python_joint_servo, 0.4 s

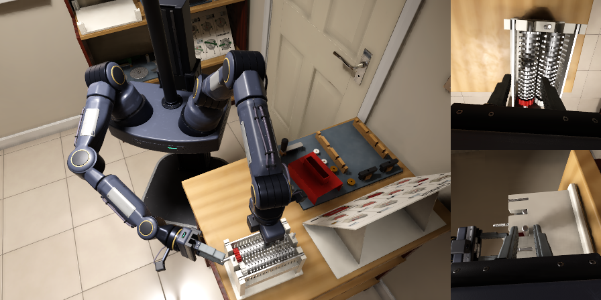R joints -5 106 70 50 16 19 -28, 587 345 104, 22 98 0, 1 0 -100, 24. L joints 14 34 -12 64 -12 75 100, 526 451 170, 0 0 -100, 86 51 0, 46. Torso joints 498. Base. Camera 875 444 969, -60 -15 -79, -21 98 -3
right.servo_j([-0.086, 1.850, 1.216, 0.867, 0.284, 0.330, -0.494])
right.gripper.move(0.024)
left.servo_j([0.248, 0.585, -0.202, 1.124, -0.214, 1.304, 1.739])
left.gripper.move(0.046)
torso.move(0.498)
base.move(0.000, 0.000, 0.000)

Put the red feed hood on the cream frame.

right.servo_j([0.119, 1.665, 1.072, 1.196, 0.289, 0.248, -0.411])
left.servo_j([0.352, 0.426, -0.175, 1.345, -0.242, 1.210, 1.394])
